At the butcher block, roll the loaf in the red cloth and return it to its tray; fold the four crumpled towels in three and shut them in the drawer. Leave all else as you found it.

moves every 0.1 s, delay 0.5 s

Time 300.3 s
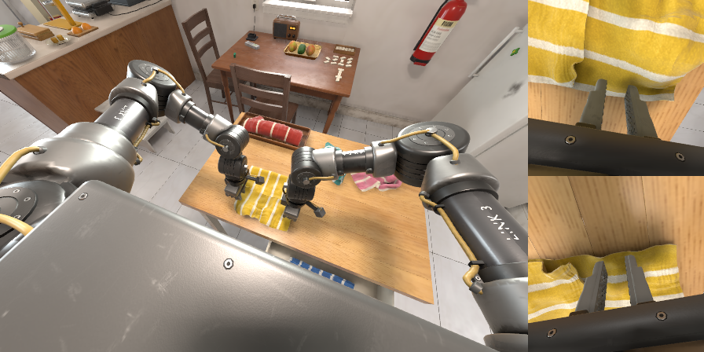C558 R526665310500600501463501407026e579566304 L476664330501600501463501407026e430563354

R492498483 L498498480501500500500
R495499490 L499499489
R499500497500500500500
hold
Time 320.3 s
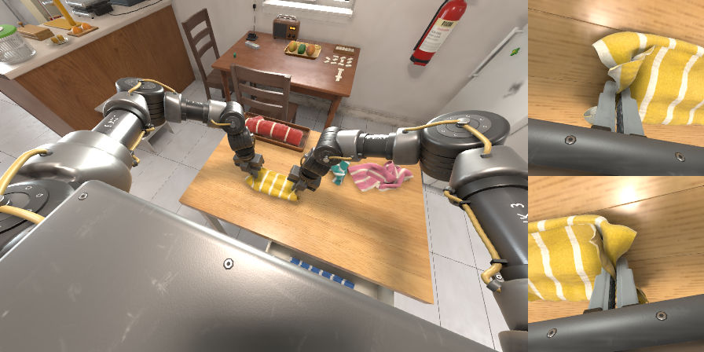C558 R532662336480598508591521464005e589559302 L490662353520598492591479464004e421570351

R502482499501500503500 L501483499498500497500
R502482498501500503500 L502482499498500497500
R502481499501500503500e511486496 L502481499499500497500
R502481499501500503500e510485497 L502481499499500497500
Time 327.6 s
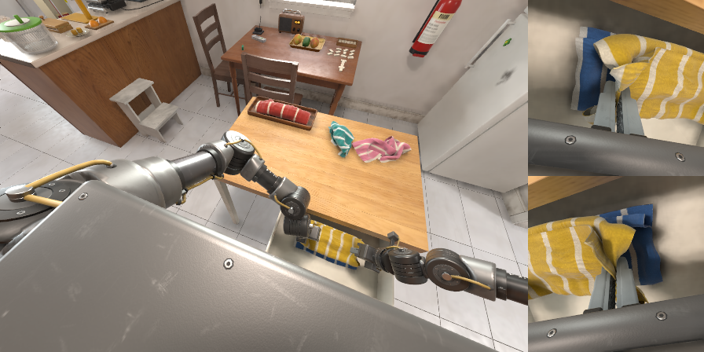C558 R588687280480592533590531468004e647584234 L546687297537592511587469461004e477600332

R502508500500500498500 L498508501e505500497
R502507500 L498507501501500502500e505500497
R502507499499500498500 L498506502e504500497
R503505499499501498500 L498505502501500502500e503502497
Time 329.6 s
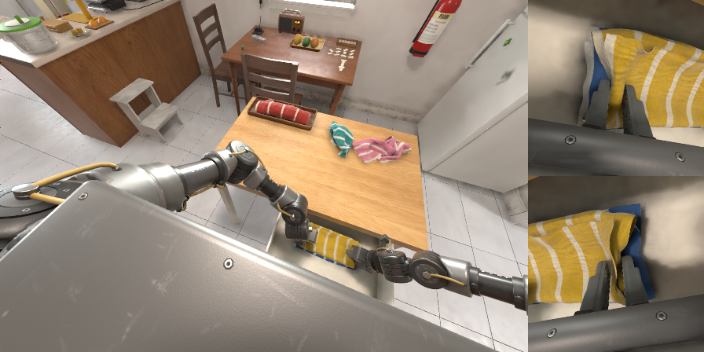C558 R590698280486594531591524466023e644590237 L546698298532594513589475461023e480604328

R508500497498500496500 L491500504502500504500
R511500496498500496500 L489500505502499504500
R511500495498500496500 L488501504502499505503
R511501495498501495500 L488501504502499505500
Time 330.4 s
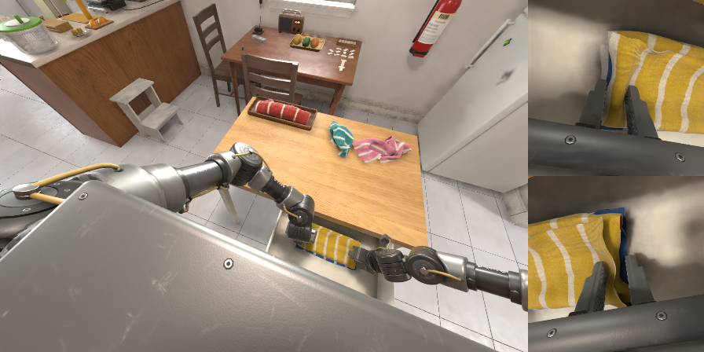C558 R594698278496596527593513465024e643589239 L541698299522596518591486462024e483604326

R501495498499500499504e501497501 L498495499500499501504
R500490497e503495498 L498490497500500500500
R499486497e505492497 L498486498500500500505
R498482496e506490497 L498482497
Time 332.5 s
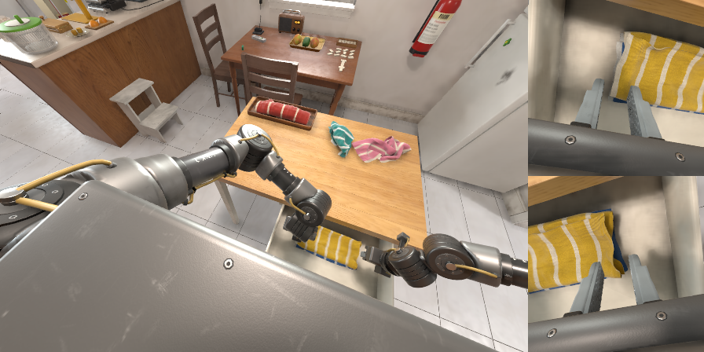C558 R597677274505597524592505460031e648576241 L535678298515597520592494460029e491589331

R498491502499513501500 L494477504500509498500
R498495503500517502500 L493480504502512497503
R498496505500519502500 L492480505502513497500
R499496506500519502500 L492480505502512497500
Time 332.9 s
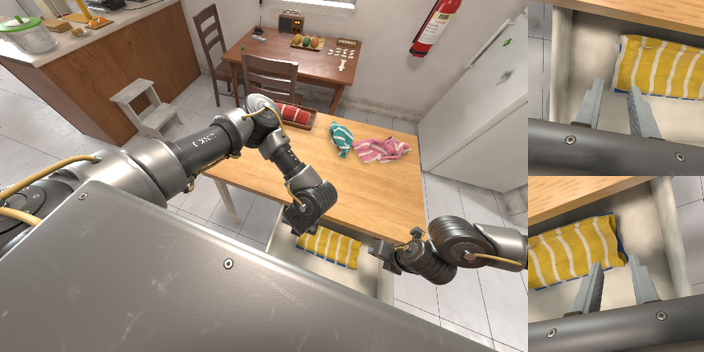C558 R596663274507597521589504454031e647566249 L534664299517597517590492456029e496571335

R499496507501519502500 L492480507502512496500
R500496509501520503500e495491510 L491481507502513496500
R500497510501520503500 L489481508502513496500
R500497511500520503500 L488481509501513497500
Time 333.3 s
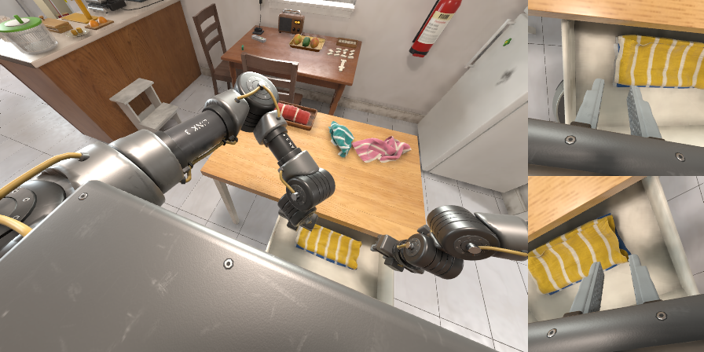C558 R596658275509598519578505438031e645561256 L531654300522596515583490445029e492561340

R500497512500519502500 L488482510501512497500
R501497514500519502500 L488483511502512497503
R502498515501519502500 L487483511502513496500
R502497517501519503500 L486483512502513496500
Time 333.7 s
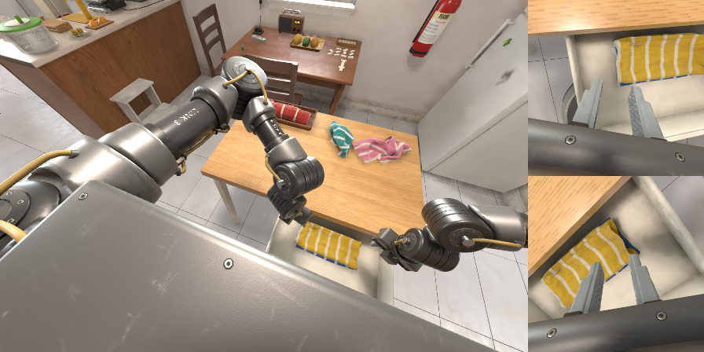C558 R596656277510598517562508422031e643559260 L528647303528595514574488434032e486556344

R502497517501519503500 L485483513502513497500
R502497519500519503500 L485484513502512497500
R503498520500520502500 L484485514501512497500
R503498522501520502500 L483486515501513496500
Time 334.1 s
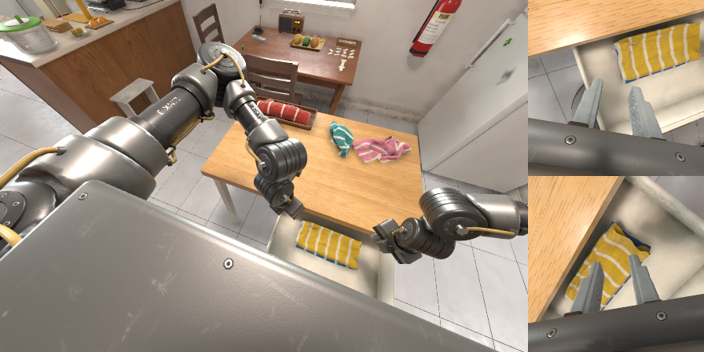C558 R596655282511598515540509409031e641557263 L523640306534593511561487422035e474552350

R503498522501519502500e495495508 L481486516502513496500
R503498523501519503500e494495507 L481487516502513496500
R503498524500519503500 L481487516502513496500
R504499525501519503500 L480488517502513497503e446498492
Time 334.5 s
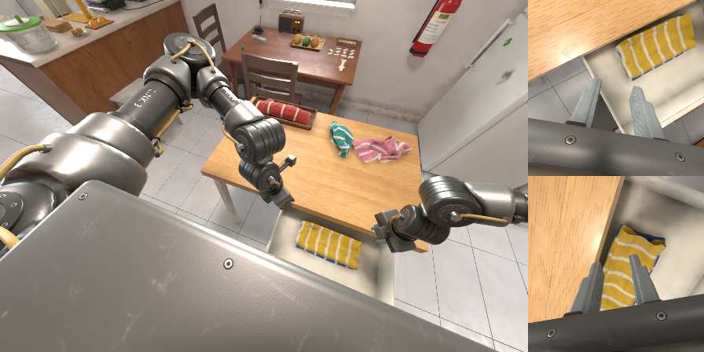C558 R597654288511599513515511402031e640555265 L518634311540592507546487412035e457550354

R504499527501519502500 L480488518502512497500e449495491
R504499527501519502500 L479489519502512497500e451496488
R504499529500519502500 L478491520501513496500e450498485
R505499530500520503500 L476492521501513496500e453499484
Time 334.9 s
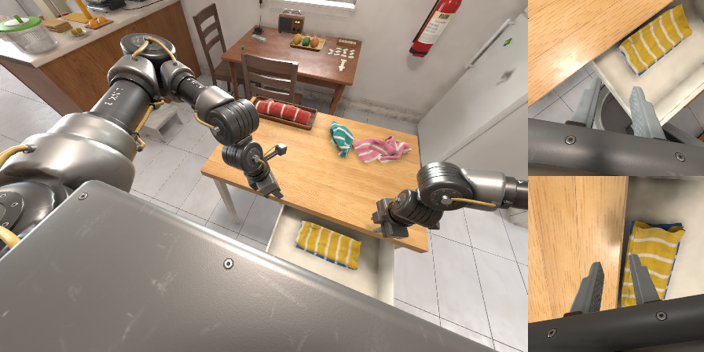C558 R598654297511599511489512401031e638553268 L511628317545589502530487406035e435550355

R505499531501519503500 L476492521502513496500
R506498532501519502500 L476491522502513497500
R506500532501519502500 L476493522502513497500
R505500533501519502500 L475495523502512497500
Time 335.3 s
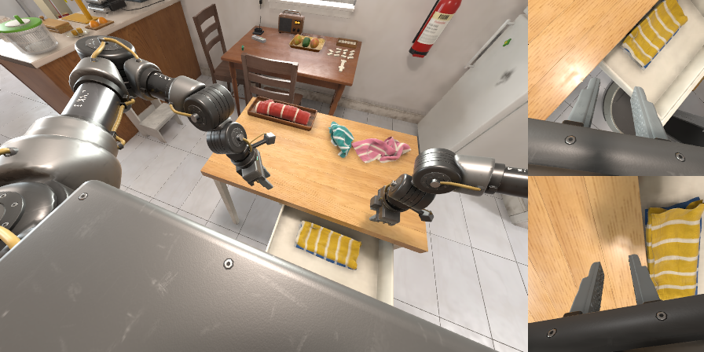C558 R600654307510599509464512408031e635554272 L503624324548587496514488402038e415550352

R505500534501519503500 L474497523502512496500
R505499535501519502500 L473497524502513496503
R506499536501520502500 L472498525502513497500
R505500530501516502500e481501516 L477498521502510498500
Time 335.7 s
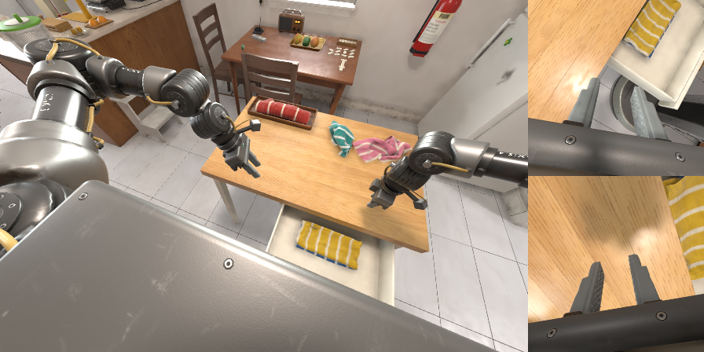C558 R602652319508599507441511420031e632553276 L494620332552585489496490401038e399548345

R503500516e490500508 L487500511501505499500
R501500505
hold
L501499498500500500500
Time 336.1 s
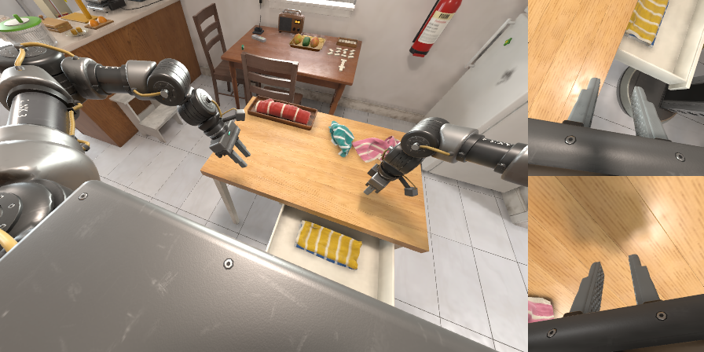C558 R604652334507600505420509441031e624556283 L483618343554582482476494403038e387548338

hold
hold
hold
hold
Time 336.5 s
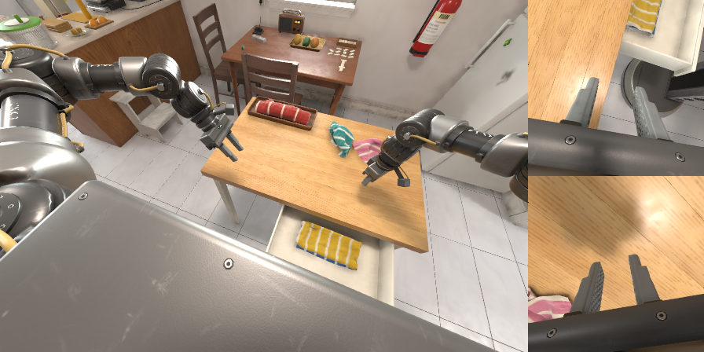C558 R605653340506600505414507450031e622557285 L478619347554582479470495405041e385548337

B501500500
B508500500
B522500500
B537500500
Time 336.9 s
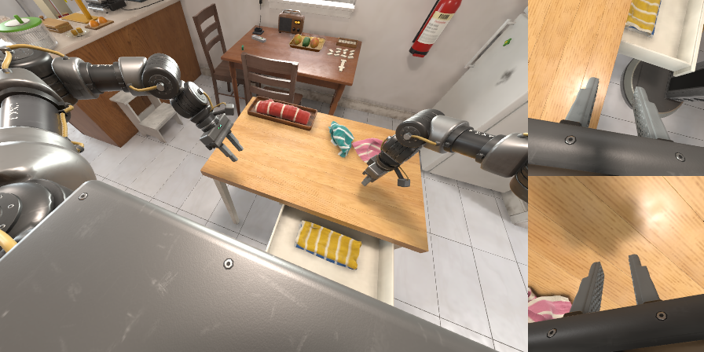C558 R605653340506600505414508450031e621557285 L478619347554582479470495405041e385548337

B549500500
B556500500
B558500500
L500499499 B555500500
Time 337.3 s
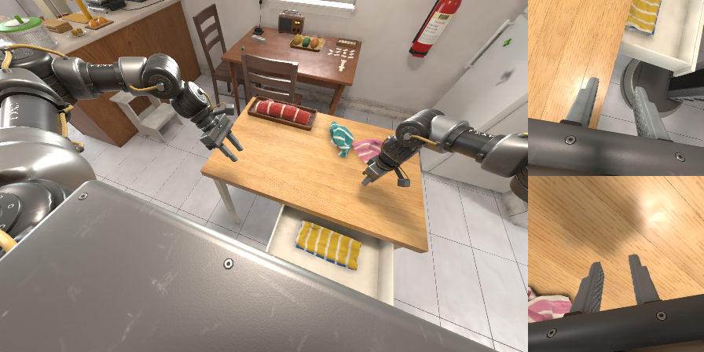C557 R605653340506600506414508450031e622557286 L478618347554582479470496405041e385548338

B547500500
B535500500
B520500500
hold
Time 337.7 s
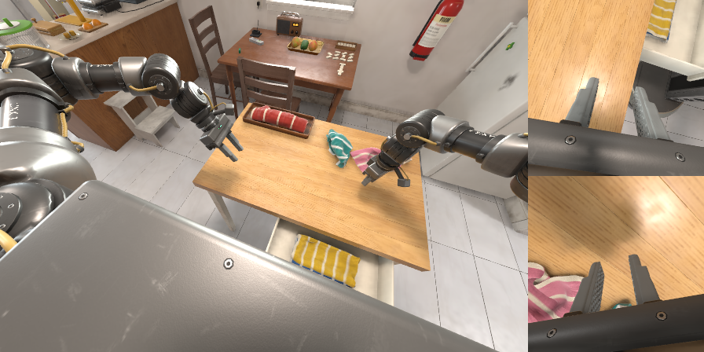C558 R605653339506600505414508450031e622557287 L478619346553582479470495405041e386548339

hold
hold
hold
hold
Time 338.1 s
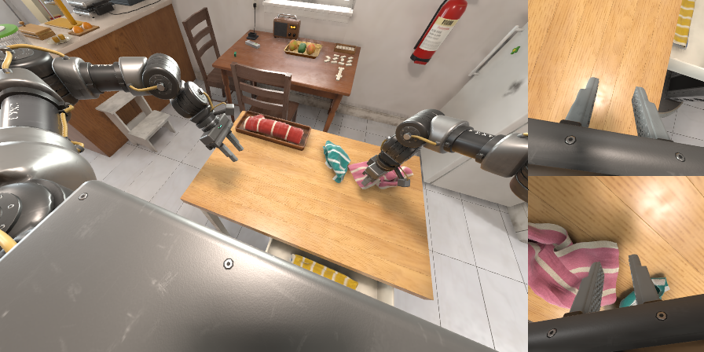C558 R605653339506600505414507450031e621557284 L478619346553582479470495405041e385548336

hold
hold
hold
hold
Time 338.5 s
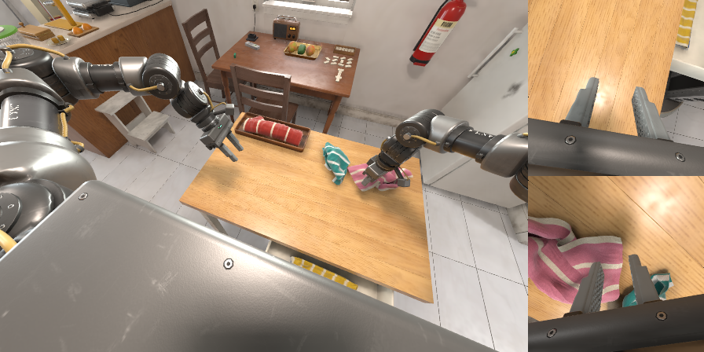C557 R605653340506600506414508450031e622557286 L478618347554582479470496405041e385548338

hold
hold
R501510502499501500500
R501519502499502501500
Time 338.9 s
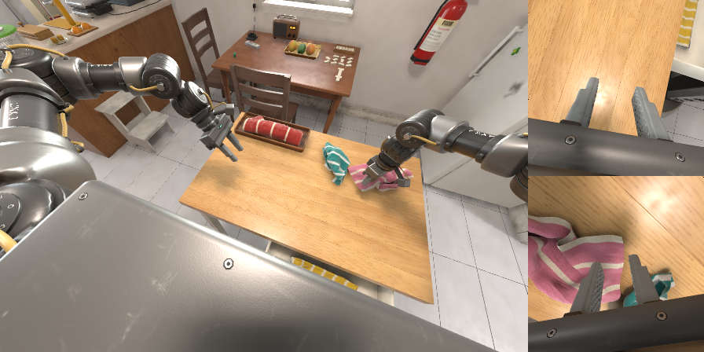C558 R605653339506600505414507450031e621557285 L478619346553582479470495405041e385548336

R501524502499502501500
R501522503499502501500
R501520503499502501500
R501518502499502501500
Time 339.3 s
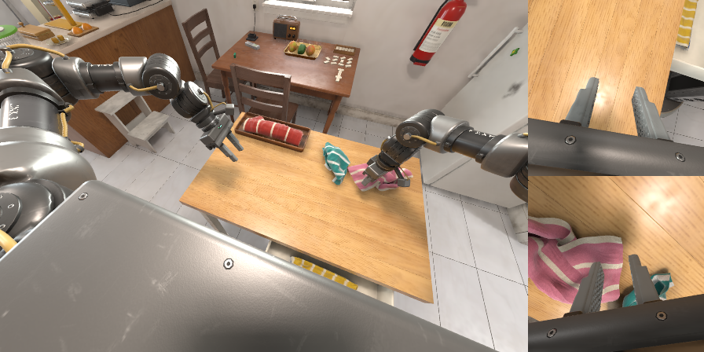C558 R605653340506600505414508450031e621557285 L478619347554582479470495405041e385548337

R501516501499502501500
R500513502499502501500
R500511501499503501500
R501508501500503501500
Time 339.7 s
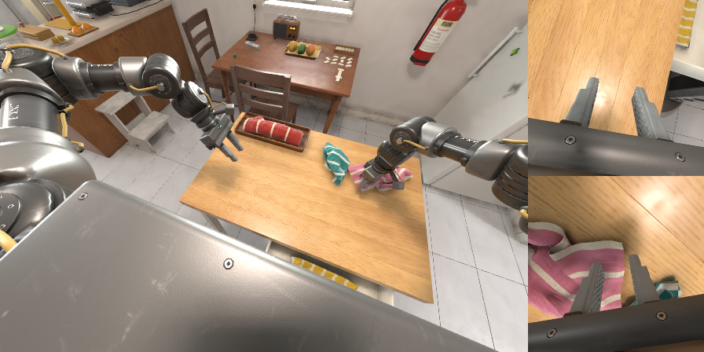C558 R605661341505600504413506452031e618562287 L478618347554582479470495405041e385548337

R500506501500502501500
R500504500499502501500
hold
R500504500499501501495
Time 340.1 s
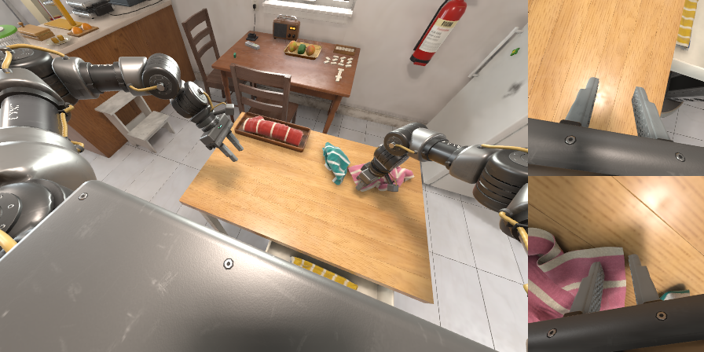C558 R606667341503600502411504454031e615567288 L478618347554582479470495405041e385548337

R501504500500500500500
R501504500500500500492
R501504500
R501504500500500500494
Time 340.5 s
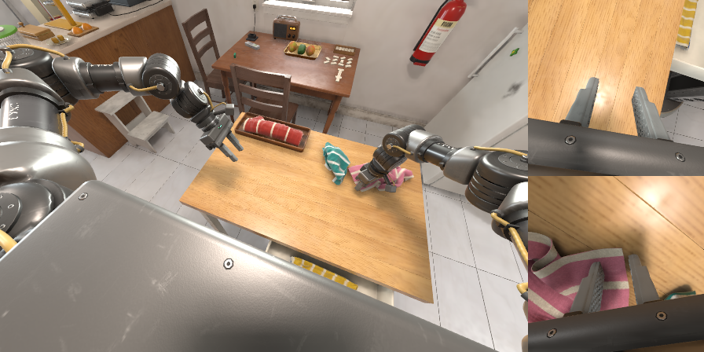C558 R606669342502600502410503457031e614569289 L478618347554582479470495405041e385548337

R502504500500500499500
R502504500500499499495
R502504500500499499500
R502504500500500499497
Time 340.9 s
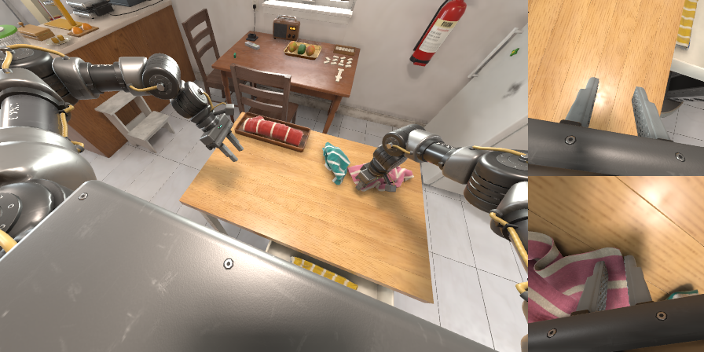C558 R606669342503600502409503458021e613569289 L478619347554582479470495405041e385548337

hold
R502505500500500499500
R502505500
R502505500501500499495
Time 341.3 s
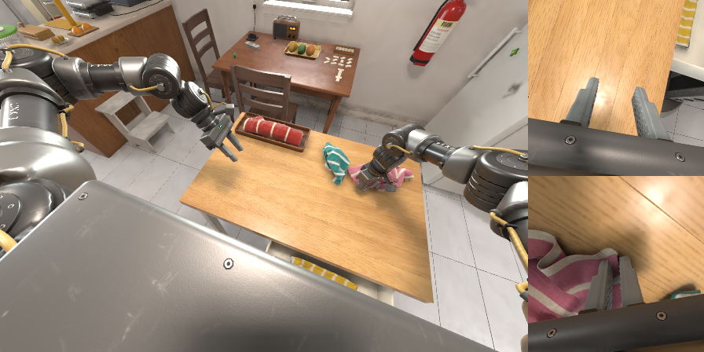C558 R607669343504600502409504458011e613569289 L478619347554582479470495405041e385548337

R502505501
hold
R501505500
hold
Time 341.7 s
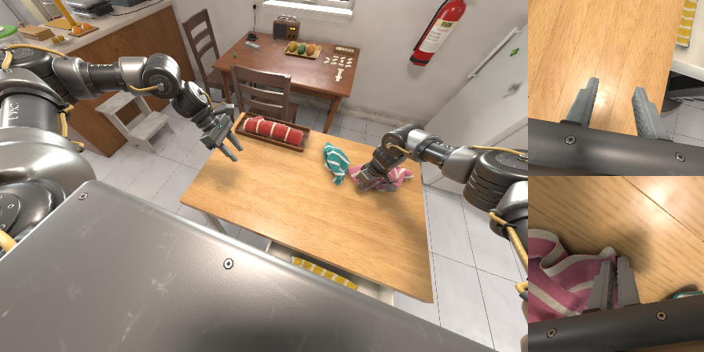C557 R608669343505600502409506458006e613569290 L478618347554582479470495405041e385548338

hold
hold
hold
R501502500
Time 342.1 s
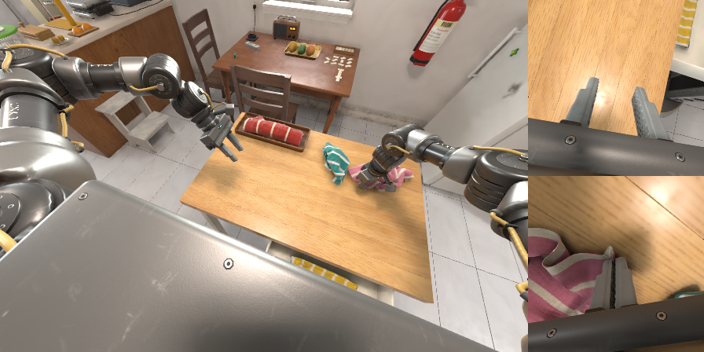C557 R608669343506600503410507458003e614569290 L478618347554582479470495405041e385548337

R501498500
R501494500500500501500
R500489500
R499485500
R500483500
R500482499500498501500
R500481499499496501500
R500478499499495501500e506482498
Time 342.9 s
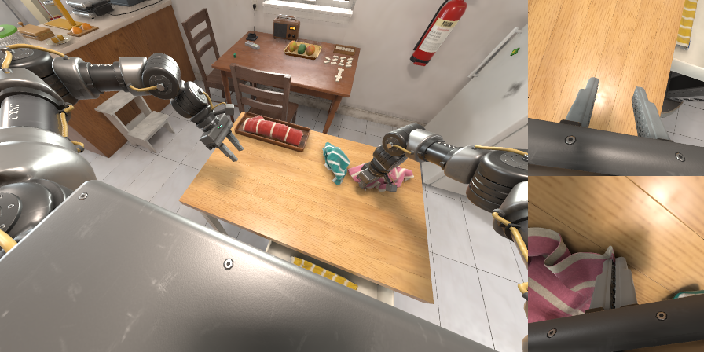C558 R608668343506600503410507458003e614568289 L478618347554582479470495405041e385548337

R500476498499495501500e506480499
R500474496499496502500e508480498
R500472496499496502500
R500468496499495501500
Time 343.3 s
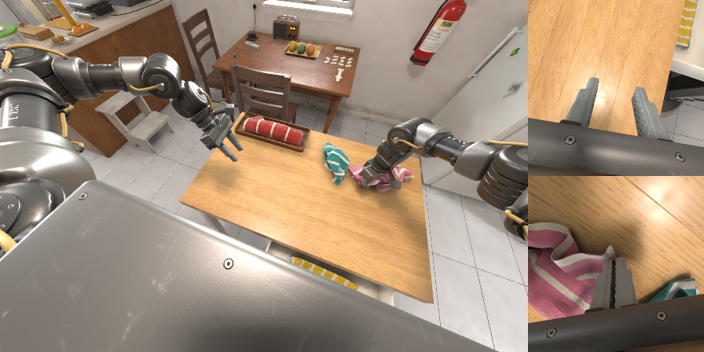C558 R608661343505600503410506457003e617563288 L478618347554582479470495405041e385548337

R500467496499495501500
R500464496499495501500e506473496 Le500499500
R500463495498495501500e505466496
R500460494498495501500e504466495
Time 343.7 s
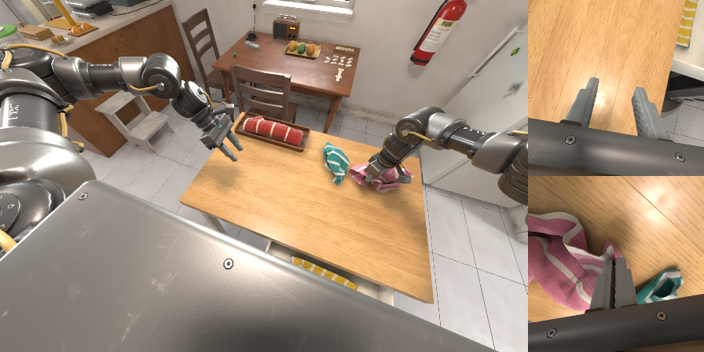C558 R608653342503600502413504451003e619557287 L478618347554582479470495405041e385548337

R500462494498496501500e502468495
R500474496499497501500e501477496
R500489498
hold
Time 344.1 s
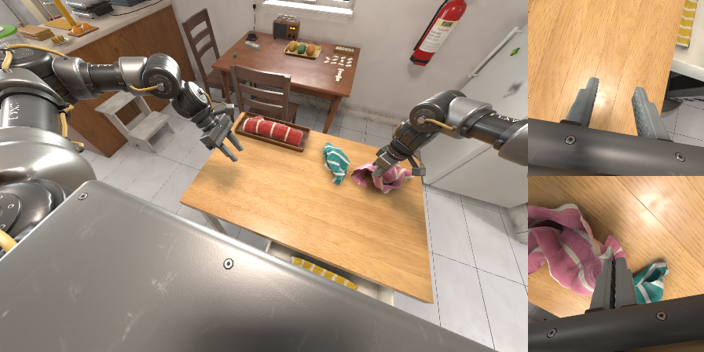C558 R608639340501600502416502445003e622545285 L478619347553582479470495405041e385548337

hold
hold
hold
hold
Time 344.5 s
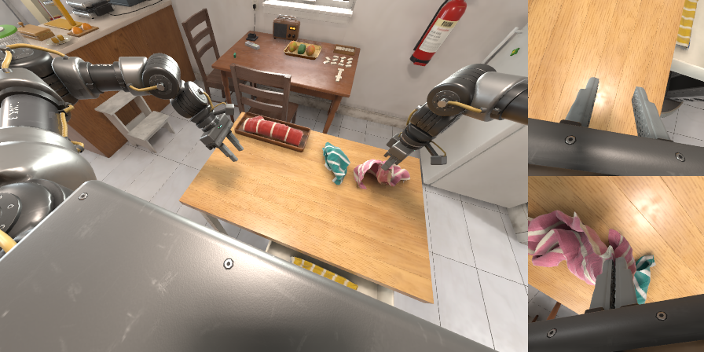C558 R608626339500600500419500441003e623536284 L478618347554582479470495405041e385548337

hold
hold
R500484498500498500500
R500467495499496501500e500472494
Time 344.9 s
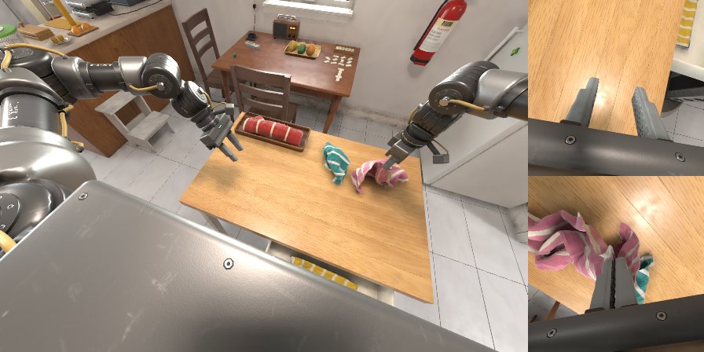C558 R607626339500600500419500441003e623536283 L478618347554582479470495405041e385548337

R499455493499496501500e499463492
R497457492499496501500e496462492
R496458491499496500500e495463491
R497459491498495501500e495466490
R497461491498495501500e495469490
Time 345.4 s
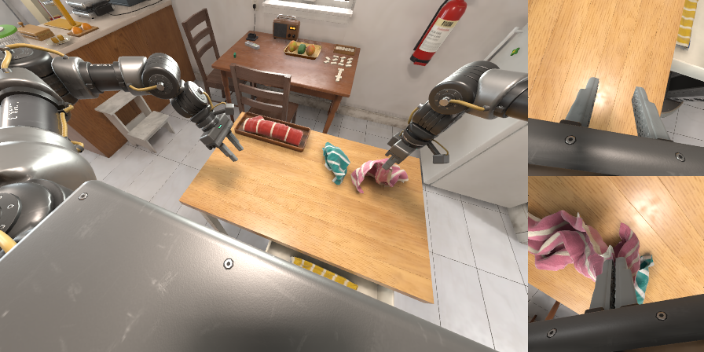C558 R607625338500600500419500441003e623535283 L478618347554582479470495405041e385548337

R497462490498495501500e493468489
R497462489499496500500e492468489
R496463489499496500500e493472488
R495465489499496501500e493474488
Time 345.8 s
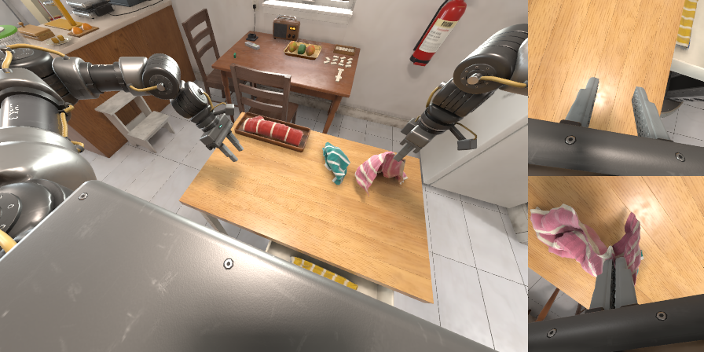C558 R607609336499600499423499436003e623521280 L478619347554582479470495405041e385548337

R495465488498495501500e490471487
R493465488498494502500e490472486
R489465488499494502500e492475486
R483465487500494503500e493478487
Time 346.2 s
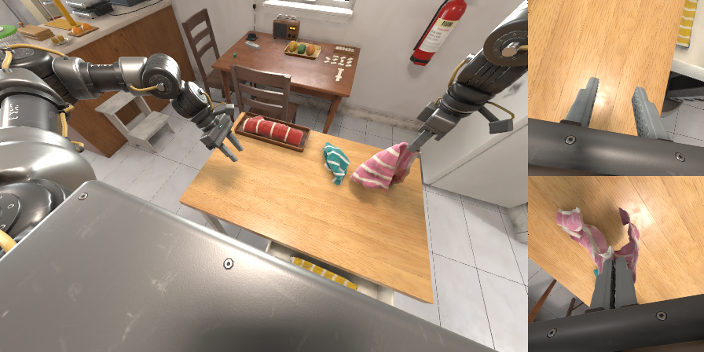C558 R606594332499600497427497432003e620508275 L478619347553582479470495405041e385548337

R477465487500494503500e489475486
R473465488499494503500e483473487
R469467489499494503500e481475489
R467470491499494503500
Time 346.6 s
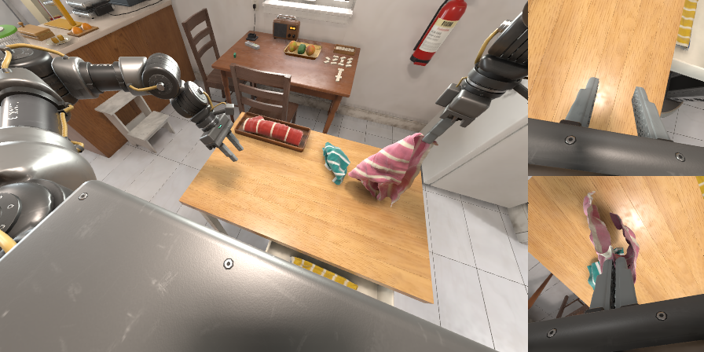C558 R603578327497600495432494427003e616496269 L478618347554582479470495405041e385548337

R465473492500493503500
R466478495500493503500
R468483497500494503500
R467488500499495504500
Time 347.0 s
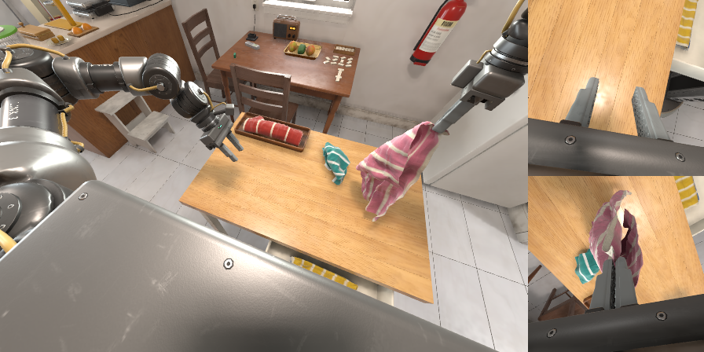C558 R594565323494600494438492422003e611486264 L478618347553582479470495405041e385548337

R463491503500495504500
R458493507501495503500
R453494509501495503500
R450494510501496503500e476499515
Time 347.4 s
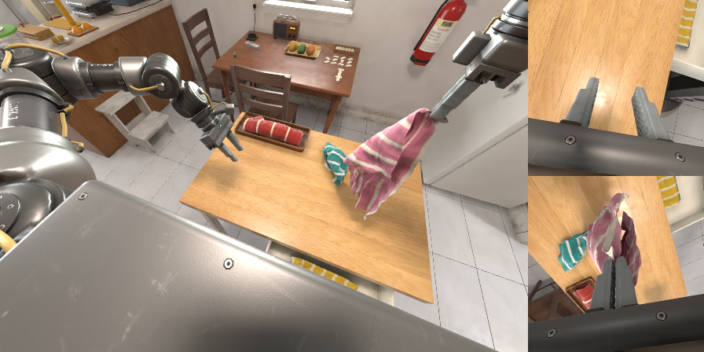C558 R581555320491599494446490417003e606481263 L478618347554582479470495405041e385548337

R449495511501496504500e474499515
R451495511501496504500
R453496511501496504500
R458496511501496504500
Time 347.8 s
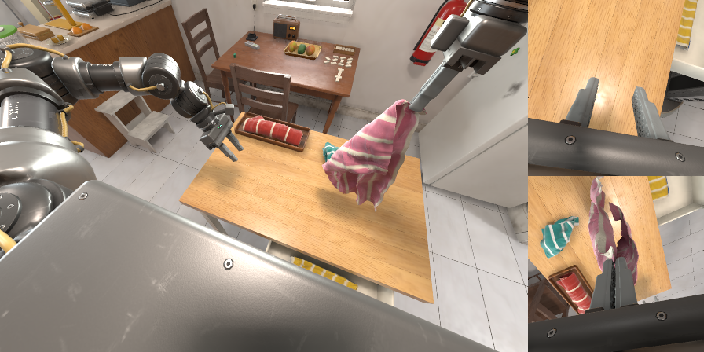C558 R569552321488599493451488414003e601480265 L478618347553582479470495405041e385548337

R464497510501496503500
R474498507501496503500
R482499504501496503500
R491499501501497503500
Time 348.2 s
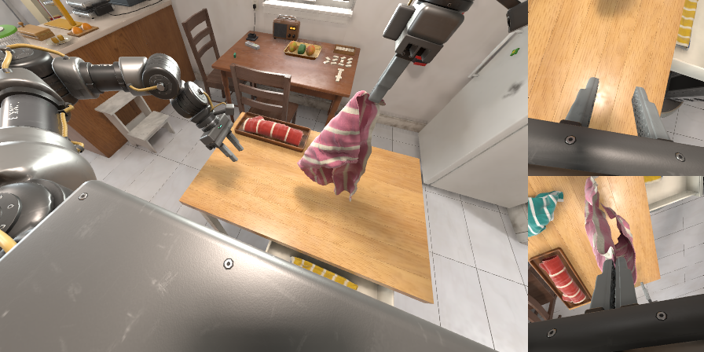C558 R550550325484599493456487411003e591480271 L478619347554582479470495405041e385548337

hold
hold
hold
R500500500
